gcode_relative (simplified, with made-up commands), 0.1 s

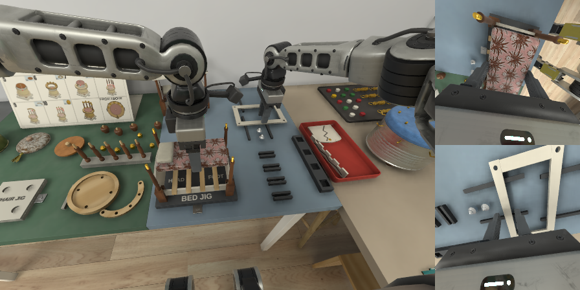R 589 -227 41, 0 0 -100, 100 -2 0, 30. L 374 12 133, 0 0 -100, -100 1 0, 76. Base. Head -6 49. Camera 118 -9 444, 66 -7 -75, -11 -99 0

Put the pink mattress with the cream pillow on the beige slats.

T2 G91 G1 X0.2 Y0.0 Z-13.4 A0.0 B0.0 C0.0 S72.8
